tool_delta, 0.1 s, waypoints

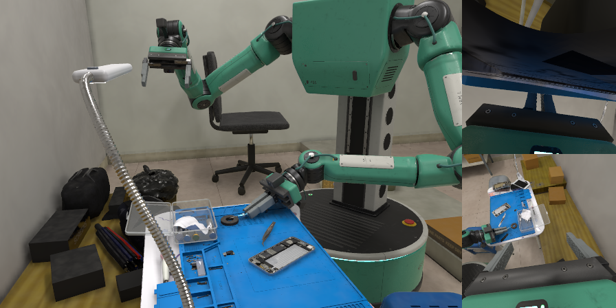R -190 82 1031, -1 68 -74, -100 -8 -5, 110. L 38 393 821, -81 41 -41, 45 0 -89, 9. Camera 410, -1 28 96, 100 3 0

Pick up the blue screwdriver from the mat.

R501499500500500500500 L462503484496504478492
